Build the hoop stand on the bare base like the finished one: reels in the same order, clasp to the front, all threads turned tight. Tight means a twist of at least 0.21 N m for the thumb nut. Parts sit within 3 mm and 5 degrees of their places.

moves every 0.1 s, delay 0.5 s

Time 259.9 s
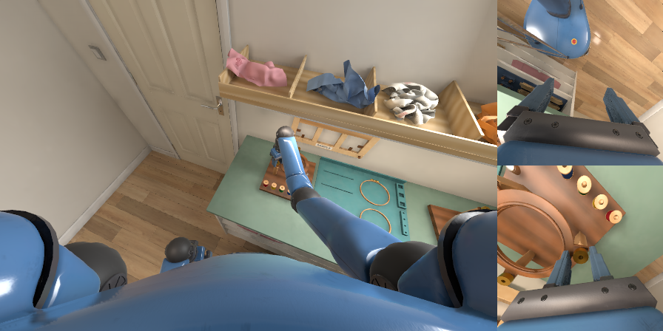C557 R536696382499600500416500445036e543635302 L441701268500600500400500501094e437633188

R500500500501447500500
R500500500501447500500
R500500500500448500500
R500500500500448500500
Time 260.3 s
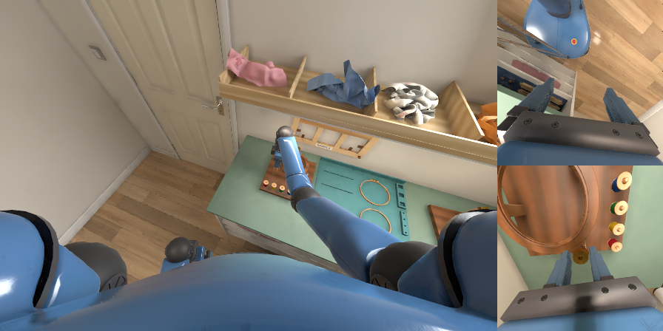C557 R536696382500600499480499402036e543635302 L441701268500600500400500501094e437633188

R500500499500448500500
R500499499500451500500
R500499500500469500500
hold
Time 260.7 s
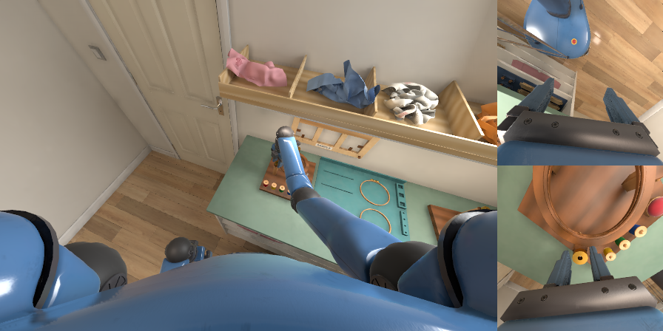C557 R537696382500600500557500418036e543635302 L441701268500600500400500501094e437633188

hold
hold
R500500500500502500481
R500500500500506500500
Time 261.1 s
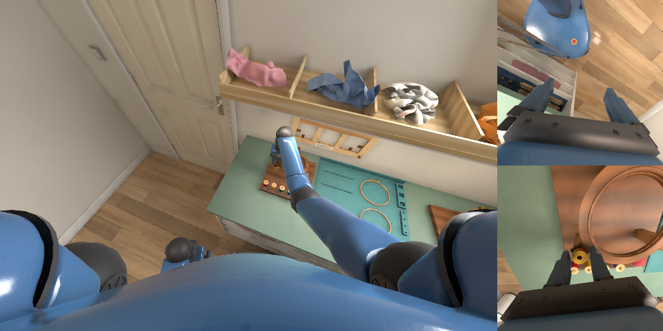C557 R536696382500600500598500481036e543635302 L441701268500600500400500501094e437633188

R500500500500519500500
R500500500500533500500
R500500500500543500500
R500500500500549500500
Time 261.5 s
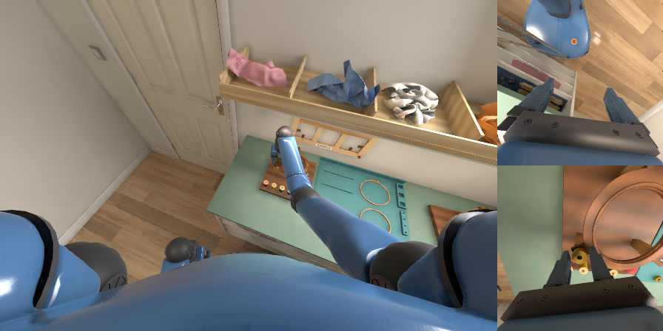C557 R536696382500600500599500490036e543635302 L441701268500600500400500501094e437633188

R500500500500552500500
R500500500500553500500
R500500500500552500500
R500500500500552500500
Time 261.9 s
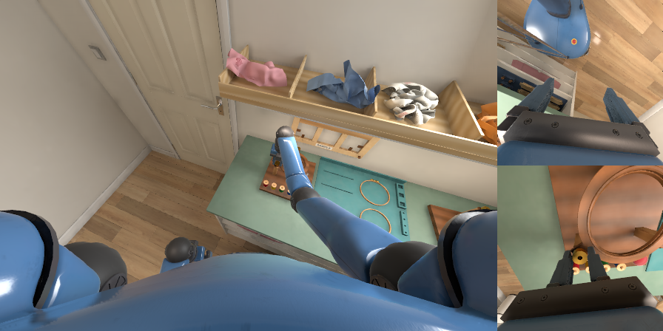C557 R536696382500600500593500462028e543635302 L441701268500600500400500501094e437633188

R500500500500553500500
R500500500500553500500
R500500500500552500500
R500500500500552500500
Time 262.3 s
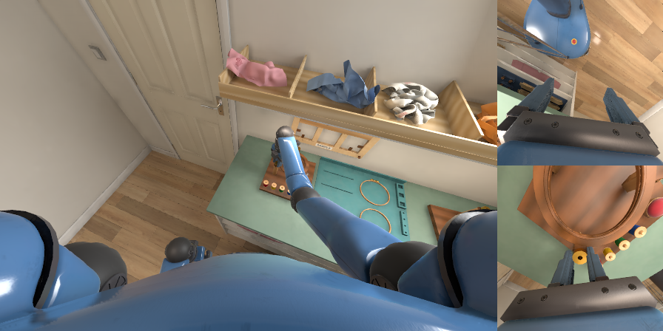C557 R536696382500600500540500408027e543635302 L441701268500600500400500501094e437633188

R500500500500552500500
R500500500500552499500
R500500500500553499500
R501500500500553500500
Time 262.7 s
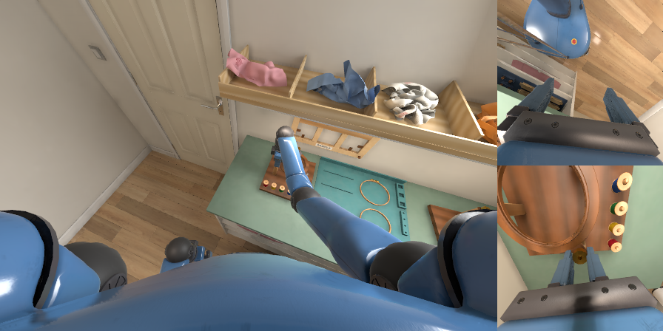C557 R536696382500600499462499407027e543635302 L441701268500600500400500501094e437633188

R501500500500552500500
R501500500500552499500
R501500500500553499500
R501500500500553500500
